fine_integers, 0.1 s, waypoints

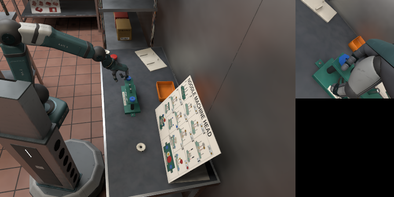R 295 -382 106, 0 0 -100, 50 -87 1, 21, tips 15 19 124, 15 68 124, 6 43 74. Base. Camera -543 -612 883, 68 5 -73, 15 -99 7
29452,-38164,10610,30309,8062,11,2135,1490,1936,12419,1515,6799,12427,614,4344,7386,0,0,0

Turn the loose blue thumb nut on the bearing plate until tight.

30935,-37939,10610,30415,7910,37,2346,1504,1972,12425,1615,7399,12527,654,4375,7353,11,0,-1
